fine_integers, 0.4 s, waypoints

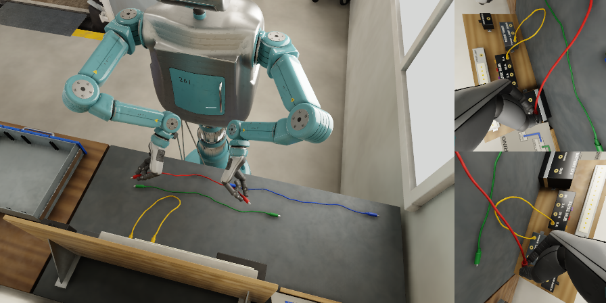R 431 -136 981, 39 -72 -57, 84 54 -10, 1, tips 16 34 125, 16 56 127, 6 45 64. L 418 234 980, 49 64 -60, -78 63 3, 0, tips 17 -36 125, 16 -58 127, 6 -44 64. Base. Camera 840 281 1947, -51 -12 -85, -24 97 0
43079,-13631,98137,10334,20146,-6619,112,1623,3436,12508,1579,5639,12676,648,4455,6410,41792,23445,98013,-9613,20457,5259,36,1669,-3581,12468,1559,-5785,12695,633,-4448,6399,0,0,0

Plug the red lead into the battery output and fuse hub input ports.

46497,-6608,98137,7036,21357,-5494,0,1731,5107,11985,1870,4101,12192,648,4455,6310,43393,23633,98013,-6576,21406,3847,0,1741,-4583,12247,1727,-4654,12316,632,-4447,6409,-54,-30,-3
